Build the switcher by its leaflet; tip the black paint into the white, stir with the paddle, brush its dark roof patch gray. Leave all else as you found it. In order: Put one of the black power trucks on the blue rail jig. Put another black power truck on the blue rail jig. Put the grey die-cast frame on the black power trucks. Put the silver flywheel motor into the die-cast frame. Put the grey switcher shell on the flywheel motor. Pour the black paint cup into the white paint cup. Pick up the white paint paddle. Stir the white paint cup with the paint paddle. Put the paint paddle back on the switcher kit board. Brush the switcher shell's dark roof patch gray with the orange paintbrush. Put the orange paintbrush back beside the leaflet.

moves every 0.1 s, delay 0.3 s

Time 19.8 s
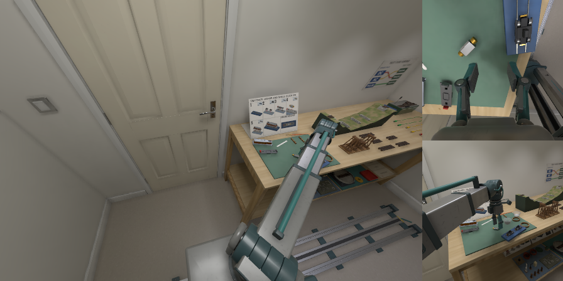C545 R639669391501600500531500405050e623614371

R428502538500515501500
R433504535500514501500
R449512527501511501500
R467518518501507500500
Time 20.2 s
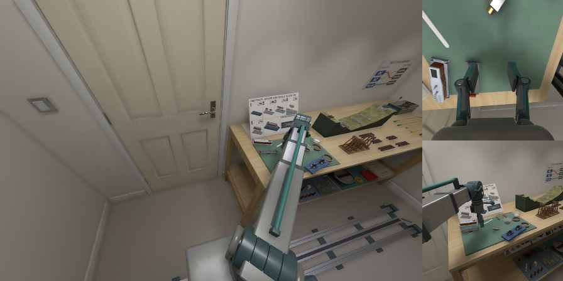C545 R614669404500600500514500401050e602614382

R484517509
hold
hold
R500500500500500501500
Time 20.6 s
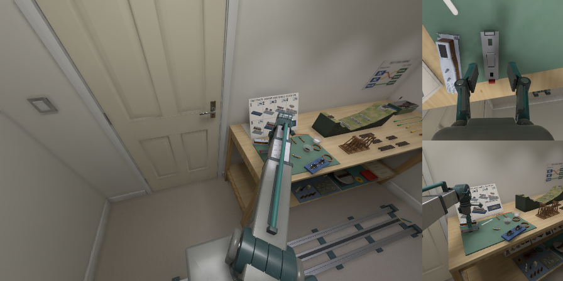C545 R600673411500600500503500400050e590618388

hold
R501500500
R501505500
R500514499
